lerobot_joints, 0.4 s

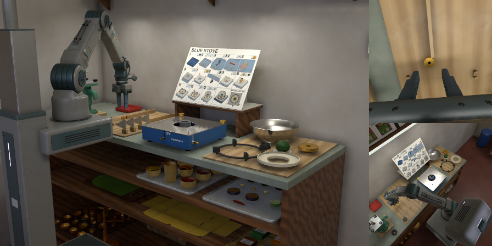R joints -30 49 -1 86 0 46 29, 571 283 84, -1 -1 -100, 1 -100 1, 42. Torso joints 517. Base. Camera -855 -1404 508, 73 64 -23, 66 -75 0
{"j1.pos": -29.6, "j2.pos": 49.0, "j3.pos": -0.7, "j4.pos": 85.9, "j5.pos": 0.2, "j6.pos": 45.8, "j7.pos": 28.5, "grip.pos": 38, "t1.pos": 517.0, "forward.pos": 0.0, "left.pos": 0.0, "turn_left.pos": 0.0}

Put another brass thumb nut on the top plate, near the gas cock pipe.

{"j1.pos": -29.4, "j2.pos": 50.3, "j3.pos": -0.3, "j4.pos": 85.7, "j5.pos": 0.4, "j6.pos": 44.5, "j7.pos": 28.2, "grip.pos": 38, "t1.pos": 517.0, "forward.pos": 0.0, "left.pos": 0.0, "turn_left.pos": 0.0}
